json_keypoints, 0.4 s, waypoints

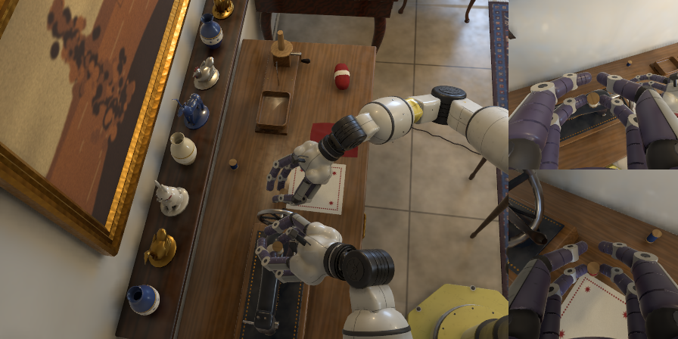R 788 -473 90, 69 28 -67, 37 -93 0, 22, tips 29 -24 235, 29 24 235, -29 26 236, -29 -26 235. L 800 -207 362, 66 -39 -64, -51 -86 0, 9, tips 29 19 232, 29 -16 231, -29 -25 234, -29 26 234. Camera 715 175 1634, 9 -43 -90, -99 1 -11
{"right": {"points": [704.5, -505.9, 169.7, 779.8, -453.2, 89.7, 795.2, -492.2, 89.6], "thumb": [29.5, -23.8, 234.6], "index": [29.5, 23.7, 234.7], "middle": [-29.5, 26.0, 235.8], "ring": [-29.5, -25.8, 235.4]}, "left": {"points": [720.9, -160.5, 439.3, 792.3, -219.9, 362.0, 807.1, -195.0, 362.0], "thumb": [29.5, 19.0, 232.0], "index": [29.5, -15.6, 230.8], "middle": [-29.5, -24.8, 234.1], "ring": [-29.5, 25.6, 233.8]}}

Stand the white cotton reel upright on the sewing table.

{"right": {"points": [702.5, -505.9, 175.7, 777.7, -452.9, 95.7, 793.3, -492.5, 95.5], "thumb": [29.5, -24.0, 234.7], "index": [29.5, 24.2, 234.9], "middle": [-29.5, 20.4, 233.6], "ring": [-29.5, -19.7, 233.2]}, "left": {"points": [716.9, -158.4, 439.4, 788.5, -217.6, 362.0, 803.0, -193.2, 362.0], "thumb": [29.5, 18.8, 231.4], "index": [29.5, -15.2, 230.6], "middle": [-29.5, -15.3, 230.9], "ring": [-29.5, 16.6, 230.7]}}
